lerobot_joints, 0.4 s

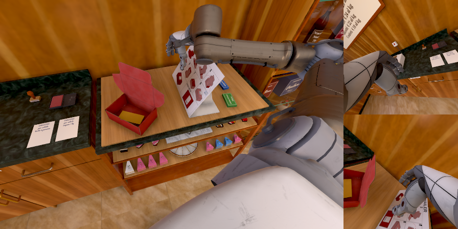R joints 23 84 -21 133 44 -72 67, 582 -410 371, 19 -4 -98, 97 -15 19, 77, tips 11 4 134, 25 97 136, 6 97 135, -12 98 131. L joints 10 74 6 132 52 -78 47, 562 453 401, 21 1 -98, -97 -9 -21, 40, tips 14 -22 134, 25 -79 136, 6 -78 135, -11 -79 132. Torso joints 912. Base. Head -36 50. Camera 117 -47 719, 52 -38 -76, -59 -81 0
{"right_j1.pos": 23.1, "right_j2.pos": 83.6, "right_j3.pos": -20.7, "right_j4.pos": 133.3, "right_j5.pos": 44.0, "right_j6.pos": -72.0, "right_j7.pos": 66.5, "right_grip.pos": 74, "right_thumb_x.pos": 11.1, "right_thumb_y.pos": 4.4, "right_thumb_z.pos": 133.6, "right_index_x.pos": 25.3, "right_index_y.pos": 97.2, "right_index_z.pos": 135.6, "right_middle_x.pos": 6.4, "right_middle_y.pos": 97.1, "right_middle_z.pos": 135.2, "right_ring_x.pos": -11.7, "right_ring_y.pos": 97.6, "right_ring_z.pos": 131.3, "left_j1.pos": 10.4, "left_j2.pos": 73.8, "left_j3.pos": 5.8, "left_j4.pos": 131.8, "left_j5.pos": 52.1, "left_j6.pos": -77.9, "left_j7.pos": 47.0, "left_grip.pos": 39, "left_thumb_x.pos": 13.9, "left_thumb_y.pos": -22.4, "left_thumb_z.pos": 134.4, "left_index_x.pos": 25.2, "left_index_y.pos": -79.0, "left_index_z.pos": 135.5, "left_middle_x.pos": 6.4, "left_middle_y.pos": -78.3, "left_middle_z.pos": 135.3, "left_ring_x.pos": -10.9, "left_ring_y.pos": -78.7, "left_ring_z.pos": 131.7, "t1.pos": 912.4, "forward.pos": 0.0, "left.pos": 0.0, "turn_left.pos": 0.0, "pan.pos": -36.3, "tilt.pos": 49.6}

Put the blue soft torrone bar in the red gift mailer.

{"right_j1.pos": 2.7, "right_j2.pos": 94.3, "right_j3.pos": -1.2, "right_j4.pos": 131.3, "right_j5.pos": 53.4, "right_j6.pos": -57.8, "right_j7.pos": 59.8, "right_grip.pos": 74, "right_thumb_x.pos": 10.9, "right_thumb_y.pos": 4.5, "right_thumb_z.pos": 133.6, "right_index_x.pos": 25.2, "right_index_y.pos": 97.9, "right_index_z.pos": 135.6, "right_middle_x.pos": 6.4, "right_middle_y.pos": 97.2, "right_middle_z.pos": 135.2, "right_ring_x.pos": -11.7, "right_ring_y.pos": 97.5, "right_ring_z.pos": 131.3, "left_j1.pos": 11.1, "left_j2.pos": 73.9, "left_j3.pos": 5.2, "left_j4.pos": 131.4, "left_j5.pos": 52.1, "left_j6.pos": -78.1, "left_j7.pos": 47.0, "left_grip.pos": 39, "left_thumb_x.pos": 13.4, "left_thumb_y.pos": -22.1, "left_thumb_z.pos": 134.3, "left_index_x.pos": 24.5, "left_index_y.pos": -78.6, "left_index_z.pos": 135.0, "left_middle_x.pos": 6.4, "left_middle_y.pos": -78.5, "left_middle_z.pos": 135.4, "left_ring_x.pos": -10.9, "left_ring_y.pos": -78.8, "left_ring_z.pos": 131.7, "t1.pos": 911.1, "forward.pos": 0.0, "left.pos": 0.1, "turn_left.pos": 0.0, "pan.pos": -36.3, "tilt.pos": 49.6}
